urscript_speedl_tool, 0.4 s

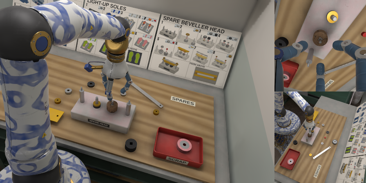R -19 557 597, 0 100 0, 26 0 97, 54, tips 0 -35 146, 31 18 147, -30 18 146. Base. Camera 721, 9 67 73, 99 -13 0

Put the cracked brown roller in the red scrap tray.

speedl(in_tool([0.001, -0.001, 0.013, 0.00, 0.00, 0.00]), a=5)
rq_move(158)
set_thumb([0.000, 0.000, 0.000])
set_index([0.000, 0.000, 0.000])
set_middle([0.000, 0.000, 0.000])
set_base([0.000, 0.000, 0.000])
